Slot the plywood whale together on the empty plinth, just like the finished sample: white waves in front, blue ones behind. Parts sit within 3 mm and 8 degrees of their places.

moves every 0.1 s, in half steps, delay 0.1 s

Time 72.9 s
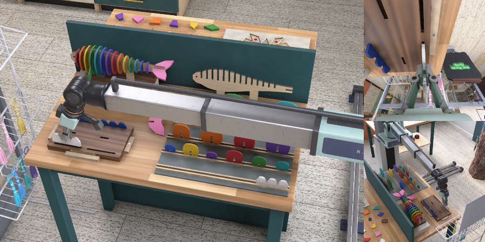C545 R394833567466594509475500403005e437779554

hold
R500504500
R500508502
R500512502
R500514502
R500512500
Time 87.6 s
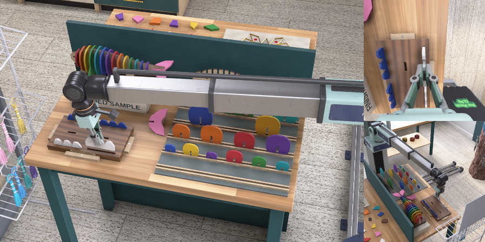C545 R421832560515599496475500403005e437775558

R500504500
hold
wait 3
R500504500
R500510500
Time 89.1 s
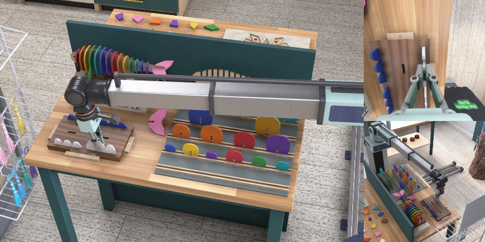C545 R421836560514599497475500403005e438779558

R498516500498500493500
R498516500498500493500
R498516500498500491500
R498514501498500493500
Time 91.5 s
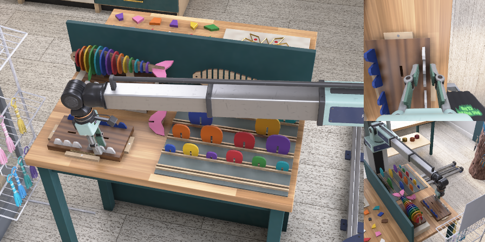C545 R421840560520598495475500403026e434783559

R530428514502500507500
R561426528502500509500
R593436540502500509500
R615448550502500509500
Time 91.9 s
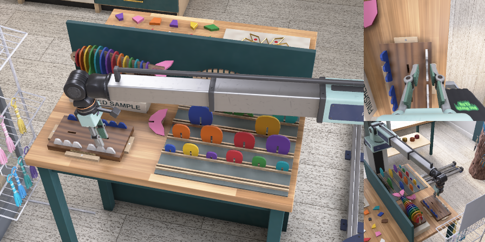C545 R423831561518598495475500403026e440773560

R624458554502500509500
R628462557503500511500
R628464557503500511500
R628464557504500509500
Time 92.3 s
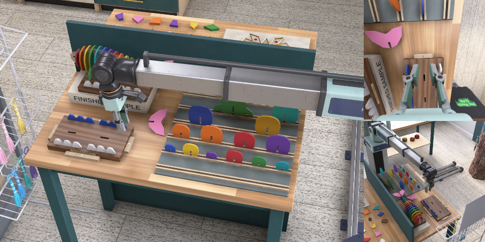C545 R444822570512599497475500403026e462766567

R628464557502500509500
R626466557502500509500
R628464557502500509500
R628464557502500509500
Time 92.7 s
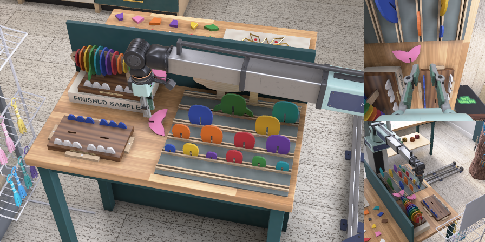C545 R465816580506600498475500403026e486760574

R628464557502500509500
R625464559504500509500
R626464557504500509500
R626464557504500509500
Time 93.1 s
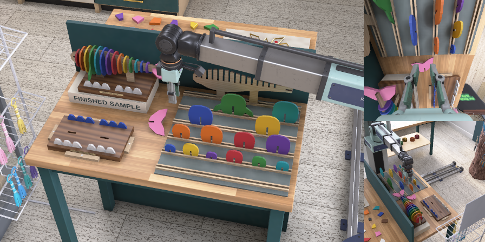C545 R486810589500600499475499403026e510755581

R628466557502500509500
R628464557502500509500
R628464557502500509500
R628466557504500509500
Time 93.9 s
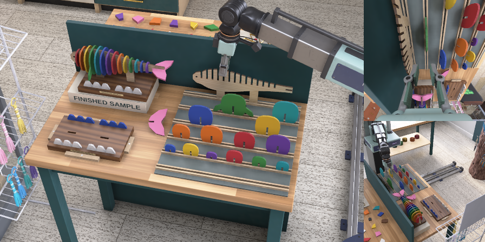C545 R528799608489599502475500403026e555747593

R533528515
R513528505
R501520502
hold
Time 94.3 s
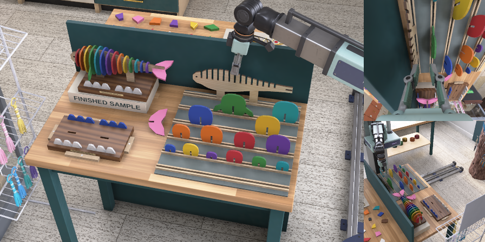C545 R536803611486599503476499403026e564750596

hold
hold
hold
R505504514
R509512529
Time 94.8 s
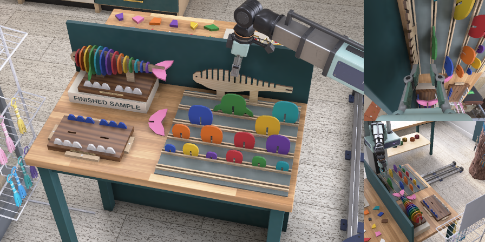C545 R536804612487599503476499403026e564751596

R511528544
R512546550
R509568537
R505582522
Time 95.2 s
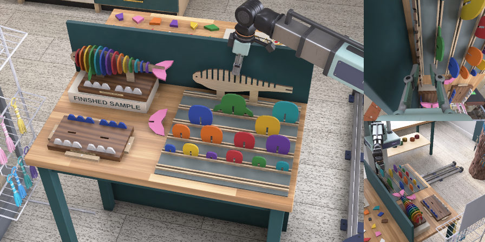C545 R538808617487599503476499403026e565754601

R502584507
R500578500502502500500
R500560500
R500542498
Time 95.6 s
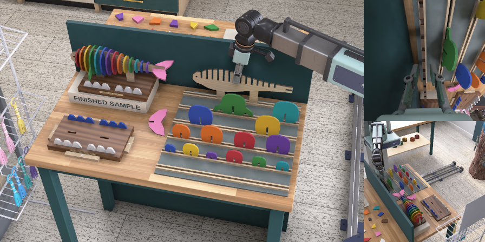C545 R538819620487599503476499403026e566765603

R500524498500500500500
hold
R500504500
R500500500500500500474
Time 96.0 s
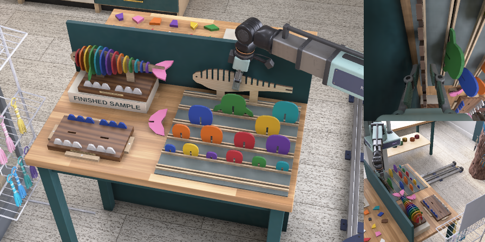C545 R538826620486599503475500403026e566770603

hold
hold
hold
hold
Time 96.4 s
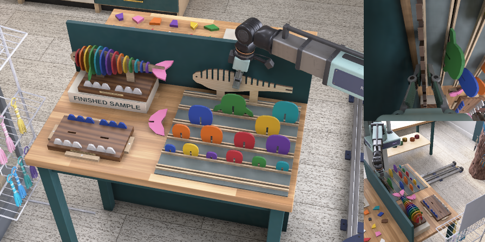C545 R538827620486599503475500403005e566770603

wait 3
R500484500
R500466500
R500436500
R500412500
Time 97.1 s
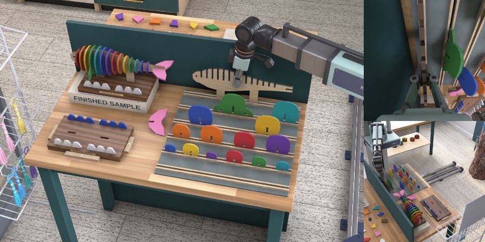C545 R538825620486599503475500403005e566769603

R500388500
R498372500
R484368496
R468372490
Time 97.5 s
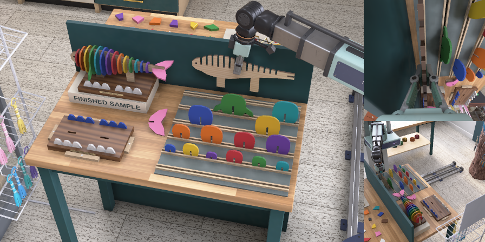C545 R538808620486599503475500403005e566755603

R435394479
R408416471
R385444465
R374464462
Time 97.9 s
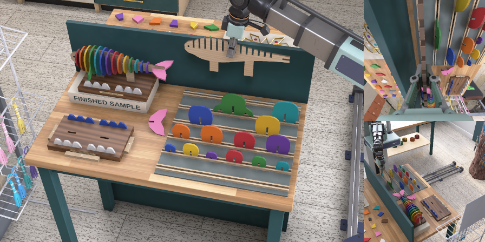C545 R530789617487599503475500403005e557739601

R370480459
R368492458
R368500458
R366506458
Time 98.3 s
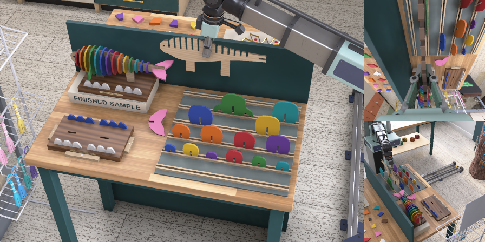C545 R509785611487599503475500403005e538734597

R366508458
R367512456
R369514456
R369516456
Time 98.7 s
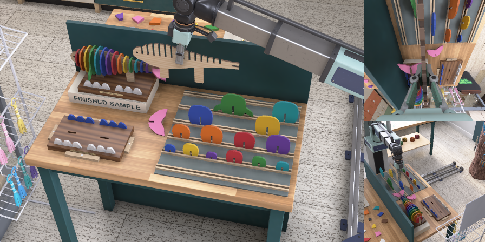C545 R487786604487599503475500403005e517735592

R368514458
R368514458
R368516458
R368518458
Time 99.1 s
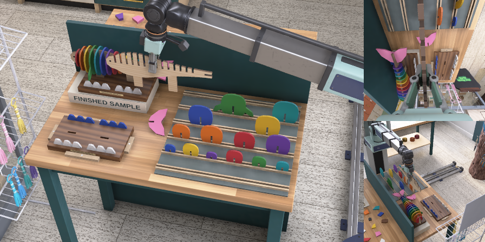C545 R465789597487599503475500403005e496737587

R368520458
R370522459
R373528457
R372534459
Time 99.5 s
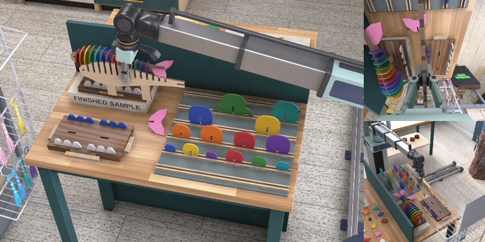C545 R444792590487599503475500403005e475739581

R374542460
R378552461
R390570464
R401584469
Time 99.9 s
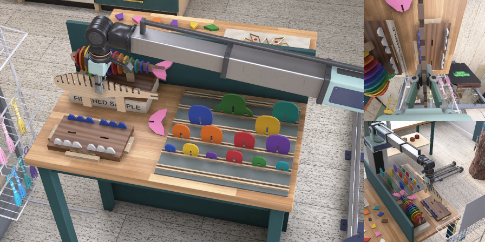C545 R423798584487599503475500403005e454745576

R427590477
R453590484
R479574493
R492556498
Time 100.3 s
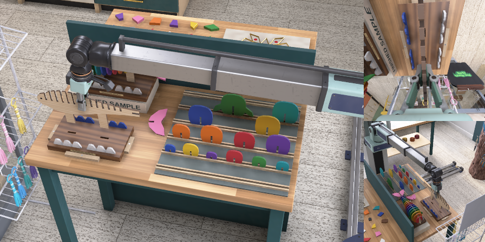C545 R410811580487599503475500403005e441757572

R498534500
R500520500
hold
R502504500
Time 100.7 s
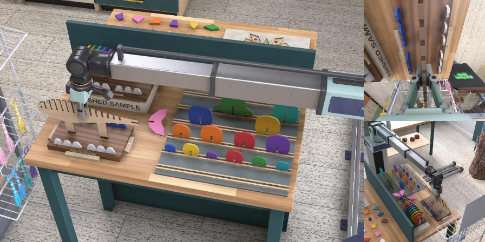C545 R408820579486599503475500403005e440764572

hold
hold
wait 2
R500502500
R500506500498500500500
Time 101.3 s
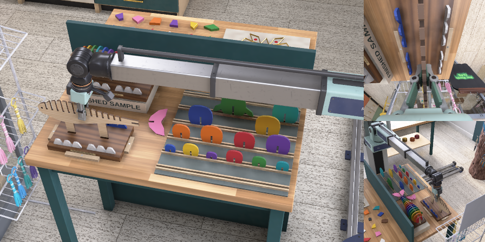C545 R408821579486599503475500403005e440765572

R500512500
R500514500
R500514500
R500512500
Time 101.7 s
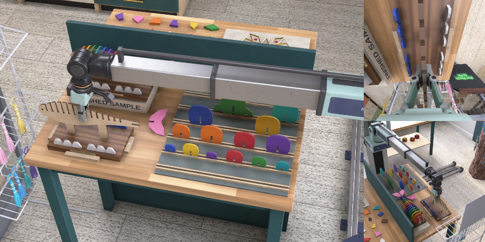C545 R408823579487599502475499403005e440766572

R500512500
R500514500
R500516500
R500516500
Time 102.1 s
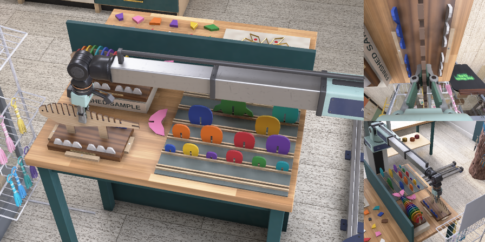C545 R408824579487599502475499403005e440768572

R500518500
R500516500
R500514500
hold
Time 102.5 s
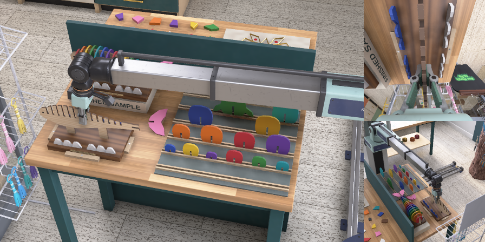C545 R408826579487599502475499403005e440770572

hold
R500500500
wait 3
R500500500500500500520
hold
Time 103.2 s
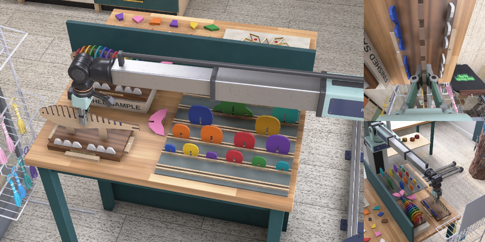C545 R408827579486599503475499403005e440770572

hold
hold
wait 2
R500488500
R500472500
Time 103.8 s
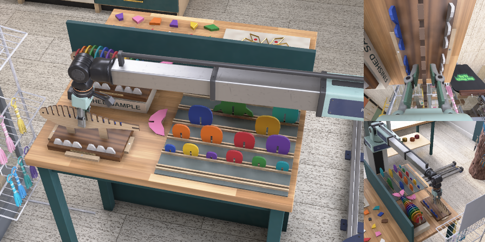C545 R408827579486599503475499403026e440770572

R500442500
R504418499500498500500
R515400498501490504500
R533400492500480506540
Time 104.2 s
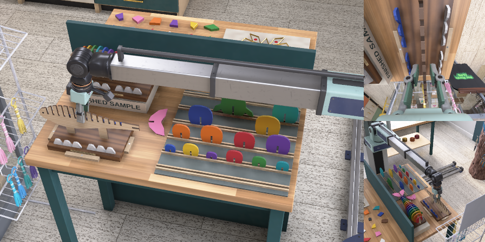C545 R408819579486599503475499403026e440763572

R566428484501470511500
R593460476501460513500
R615492471502456515500
R621506469500454515500
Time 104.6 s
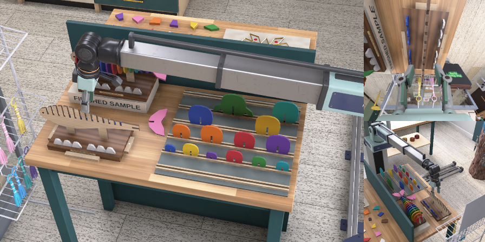C545 R416806577481598501489499401060e451752571

R624512467500454516500
R624514467498452516500
R624514467496452516500
R623516469497452514500
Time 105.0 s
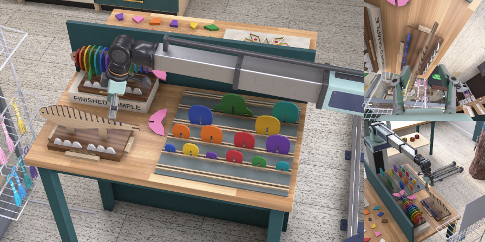C545 R434807572474596496512499401066e476755569

R623516469495454513500
R623516469495454513500
R626514468492454515500
R624516467493452513500
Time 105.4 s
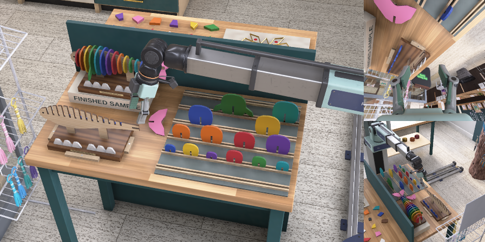C545 R457810566468593484542499409066e499758569

R626516468491452512500
R624516466491452512500
R626514466489452512500
R626514468489454512500
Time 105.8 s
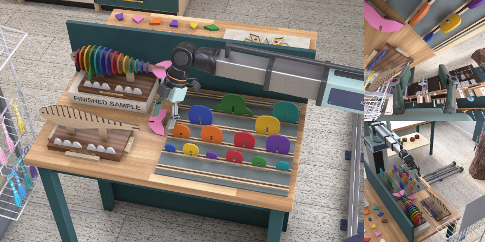C545 R478812561467590471565499424066e520762570

R626514468487454509500
R626514468488454507500
R626514468488452507500
R626514468488452507500
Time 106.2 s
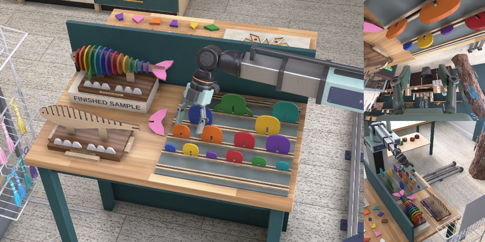C545 R498815555471586457582500443066e538767571

R626518468488456505500
R623522469489462503500
R610532472491472502500
R590540478493480502500
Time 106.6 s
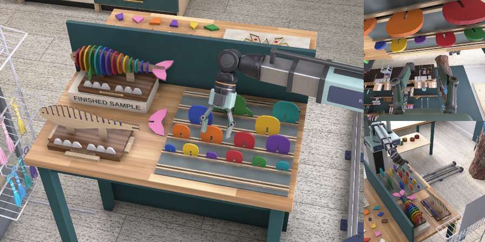C545 R516817551479582447593500464066e553771571

R560542484496488501500
R531540491
R511530497
R502520500
